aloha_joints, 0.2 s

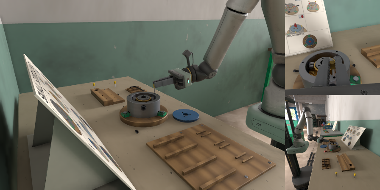R joints 1 28 -43 143 -29 -74 24, 486 -254 117, 95 -25 -17, -25 -97 0, 10. Torso joints 451. Camera 905 367 348, -47 -82 -35, -86 50 -2
[0.026, 0.482, -0.743, 2.497, -0.502, -1.298, 0.417, 0.09, 0.451]

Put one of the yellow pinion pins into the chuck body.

[0.032, 0.500, -0.736, 2.497, -0.493, -1.315, 0.415, 0.00, 0.451]
